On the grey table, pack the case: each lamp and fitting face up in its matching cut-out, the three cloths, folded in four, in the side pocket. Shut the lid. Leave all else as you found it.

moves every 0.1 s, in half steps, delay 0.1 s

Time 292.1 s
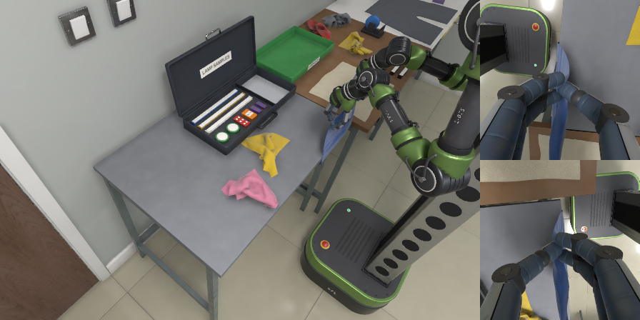C550 R627695509503600498578497437000t500494645i512503646m488504647e721652478 L594697468503600497422504562000t500507645i512497647m488496647e634653378

R460510533 L459510531
R460510533500500500500 L459510531
R459510531 L457510531
R460510533 L460510533
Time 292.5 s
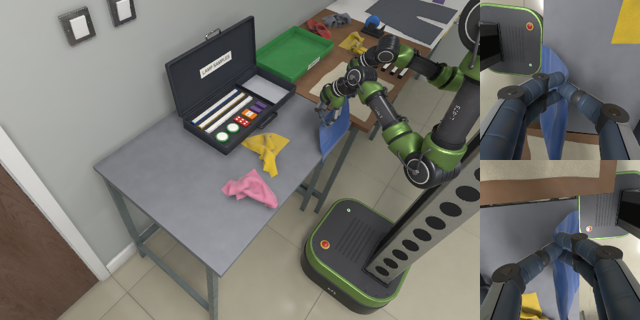C550 R620697515503600498578496437000t500494645i512503646m488504647e712654479 L587699473503600497422504562000t500507645i512497647m488496647e633654386

R460510533 L460510533
R460510533 L460510533
R459510531 L459510531
R461512530 L461512530
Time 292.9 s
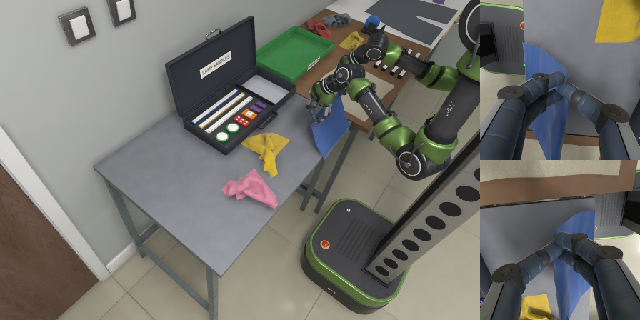C550 R613699521503600498578496437000t500494645i512503646m488504647e704655482 L580701479503600497422504562000t500507645i512497647m488496647e630655394

R463512530 L461512530
R465514529 L463514530
R466516527 L466516527
R467518524 L469518524
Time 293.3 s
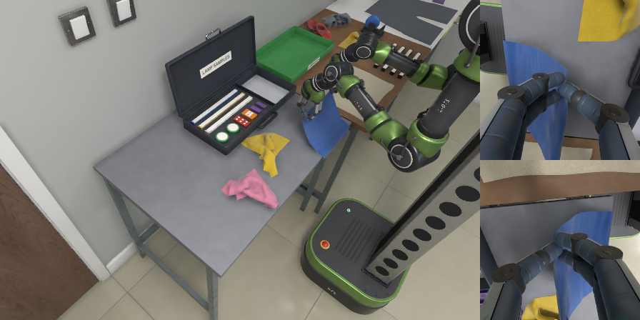C550 R606702526503600498578496437000t500494645i512503646m488504647e697655484 L573704485503600497422504562000t500507645i512497647m488496647e626655401

R471520523 L471520523
R471520523 L471520523
R473520522 L471520521
R471520523 L471520521
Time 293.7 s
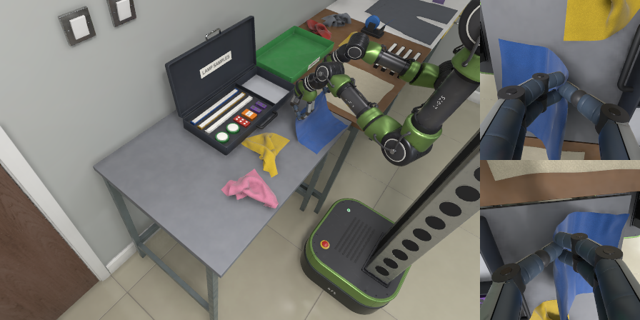C550 R600705530503600498578496437000t500494645i512503646m488504647e691655487 L567707489503600497422504562000t500507645i512497647m488496647e623655406

R473522521 L473520521
R471520521 L473520522
R473520522 L473520522
R473518522 L473520522
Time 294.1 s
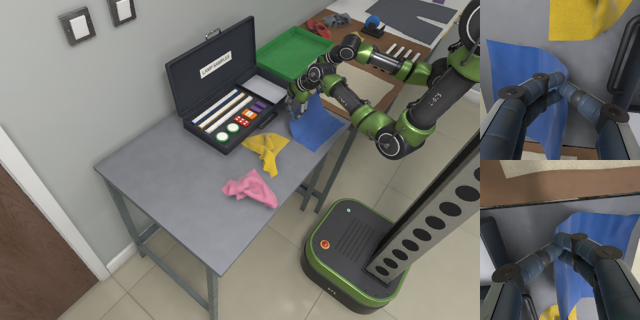C550 R595709534503600498578496437000t500494645i512503646m488504647e685654489 L562711493503600497422504562000t500507645i512497647m488496647e620654411

R476518519 L475518520
R480514516 L479514514
R486510510 L486510508
hold
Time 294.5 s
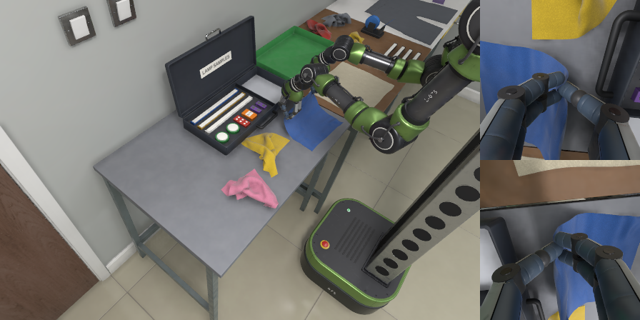C550 R591713538503600498578496437000t500494645i512503646m488504647e681654492 L558714496503600497422504562000t500507645i512497647m488496647e617653415

hold
L502498499
hold
R502500499
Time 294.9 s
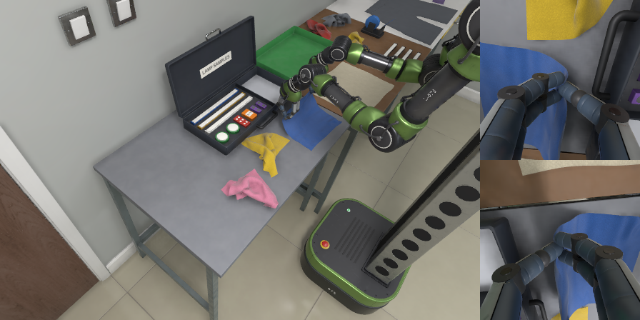C550 R590713538503600498578496437000t500494645i512503646m488504647e681653492 L557715497503600498422504562000t500507645i512497647m488496647e617653415

hold
R503500497 L501500498
R508498491 L505500494
R518500484 L512502490
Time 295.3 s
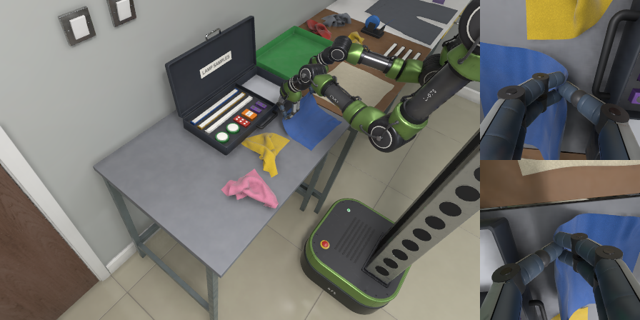C550 R591713538503600498578496437000t500494645i512503646m488504647e681654491 L557715497503600498422504562000t500507645i512497647m488496647e617653415

R526500476 L518504484
R535500469 L525508478502500499500
R539500463 L528508475
R541502463 L528508475
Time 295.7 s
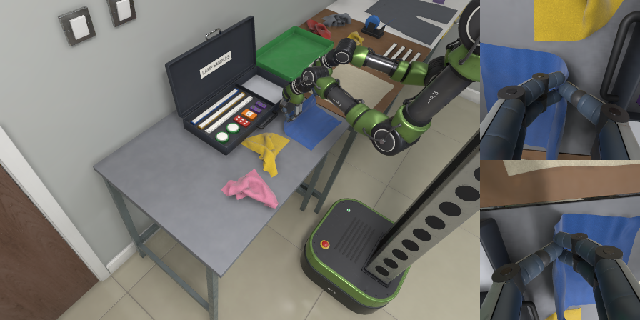C550 R596713534503600498578497437000t500494645i512503646m488504647e687655488 L561716494503600498422503562000t500507645i512497647m488496647e620654411

R541504463 L528510475500498500500
R541508463 L528512475
R538510466 L528516475
R536514467 L526518476
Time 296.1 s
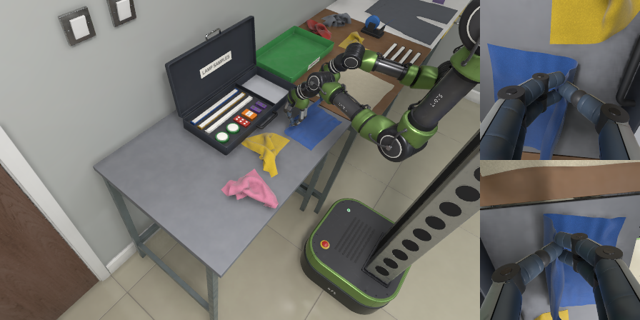C550 R603715527503600498578497437000t500494645i512503646m488504647e695655485 L566718489503600498421503562000t500507645i512497647m488496647e623655406

R536518467 L526518476
R536518467498498501500 L526518476
R534518467 L526518476
R535520469 L525518478
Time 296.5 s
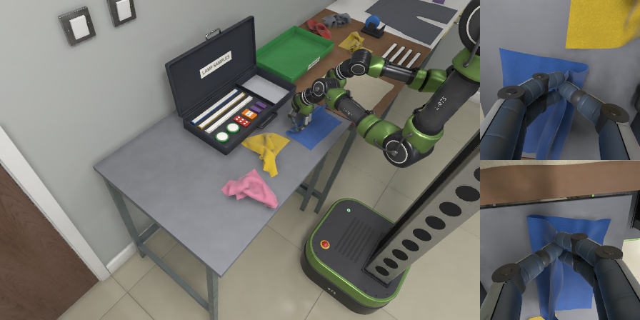C550 R609718522503600497578496438000t500494645i512503646m488504647e702655482 L570722485503600498421503562000t500507645i512497647m488496647e626655401

R531522470500500500500 L523518479
R528524475 L522518481
R525528478 L518520484
R522530481 L516520485
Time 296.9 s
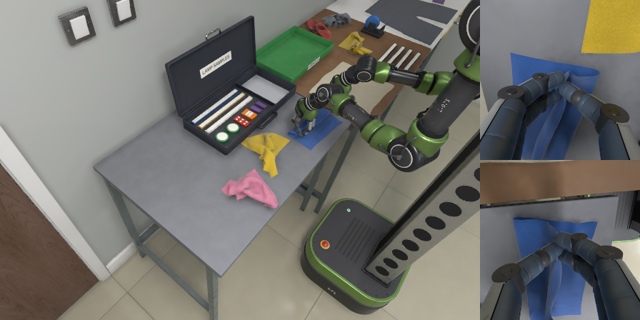C550 R613722517503600497578496438000t500494645i512503646m488504647e707655481 L574725482503600498421503562000t500507645i512497647m488496647e628655398

R518530482 L515518487
R518530484 L514518485
R516528485 L513518488
R515524487 L511514488
